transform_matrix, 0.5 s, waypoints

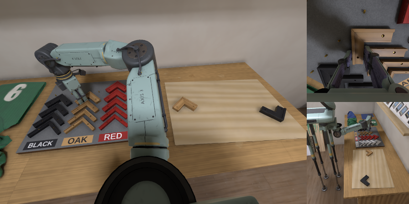R 713 312 43, 0 0 -100, -72 -69 0, 33. Base. Head -8 50. Camera 232 -11 526, 64 -9 -77, -14 -99 0
matrix: 0.692 -0.722 -0.001 0.713 -0.722 -0.692 -0.001 0.312 0.000 0.001 -1.000 0.043; gripper: 0.033
base: 0.000 0.000 0.000
head: -0.141 0.872

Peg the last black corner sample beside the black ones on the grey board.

matrix: 0.699 -0.715 -0.001 0.713 -0.715 -0.699 -0.001 0.311 0.000 0.001 -1.000 0.064; gripper: 0.041
head: -0.139 0.871
